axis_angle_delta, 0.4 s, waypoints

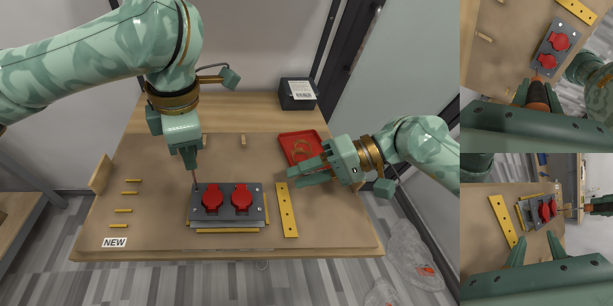R 400 -145 120, -1 82 -57, -2 57 82, 42. L 396 75 201, 2 1 -100, -96 -27 -2, 29. Base. Head 0 50. Camera 150 0 500, 64 0 -77, 0 -100 0

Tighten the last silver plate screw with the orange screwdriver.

right position: 0.0 0.0 0.0
left position: 0.1 0.0 0.7; rotation: -0.03 0.01 1.00 18.1; gripper: 0.0
base: 0.0 -0.1 0.0
